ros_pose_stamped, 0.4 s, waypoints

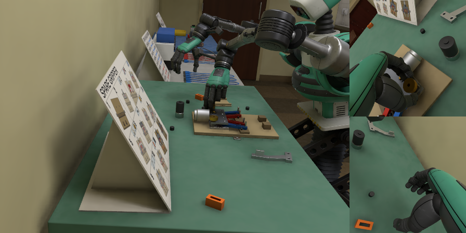R 556 -151 128, 0 -1 -100, 86 51 -1, 67, tips 15 6 125, 21 88 126, 4 88 126, -12 88 122, -28 90 109. L 469 84 55, 0 1 -100, -35 -94 -1, 32, tips 15 -24 124, 24 -71 126, 6 -71 126, -10 -40 66, -22 -39 59. Base. Camera 617 1288 446, -2 -94 -35, -100 0 5
right_pose: {position: {x: 0.5557, y: -0.1509, z: 0.1280}, orientation: {x: 0.497, y: 0.868, z: -0.007, w: 0.002}}
right_gripper: {position: 0.0667}
right_thumb: {thumb_x: 0.0152, thumb_y: 0.0059, thumb_z: 0.1245}
right_index: {index_x: 0.0208, index_y: 0.0876, index_z: 0.1255}
right_middle: {middle_x: 0.0040, middle_y: 0.0875, middle_z: 0.1258}
right_ring: {ring_x: -0.0122, ring_y: 0.0882, ring_z: 0.1220}
right_little: {little_x: -0.0275, little_y: 0.0902, little_z: 0.1087}
left_pose: {position: {x: 0.4687, y: 0.0842, z: 0.0551}, orientation: {x: -0.984, y: 0.177, z: 0.000, w: 0.004}}
left_gripper: {position: 0.0322}
left_thumb: {thumb_x: 0.0146, thumb_y: -0.0237, thumb_z: 0.1243}
left_index: {index_x: 0.0242, index_y: -0.0706, index_z: 0.1256}
left_middle: {middle_x: 0.0058, middle_y: -0.0712, middle_z: 0.1256}
left_ring: {ring_x: -0.0102, ring_y: -0.0400, ring_z: 0.0662}
left_little: {little_x: -0.0216, little_y: -0.0387, little_z: 0.0594}
base: {forward: 0.0000, left: 0.0000, turn_left: 0.000}

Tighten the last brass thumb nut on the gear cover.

right_pose: {position: {x: 0.5554, y: -0.1513, z: 0.1279}, orientation: {x: 0.497, y: 0.868, z: -0.007, w: 0.002}}
right_gripper: {position: 0.0662}
right_thumb: {thumb_x: 0.0149, thumb_y: 0.0065, thumb_z: 0.1245}
right_index: {index_x: 0.0209, index_y: 0.0871, index_z: 0.1256}
right_middle: {middle_x: 0.0040, middle_y: 0.0874, middle_z: 0.1258}
right_ring: {ring_x: -0.0122, ring_y: 0.0881, ring_z: 0.1220}
left_pose: {position: {x: 0.4694, y: 0.0844, z: 0.0555}, orientation: {x: -0.981, y: 0.193, z: 0.000, w: 0.000}}
left_gripper: {position: 0.0102}
left_thumb: {thumb_x: 0.0157, thumb_y: -0.0339, thumb_z: 0.1223}
left_index: {index_x: 0.0232, index_y: -0.0633, index_z: 0.1247}
left_middle: {middle_x: 0.0066, middle_y: -0.0641, middle_z: 0.1237}
left_ring: {ring_x: -0.0102, ring_y: -0.0400, ring_z: 0.0642}
left_little: {little_x: -0.0206, little_y: -0.0397, little_z: 0.0584}
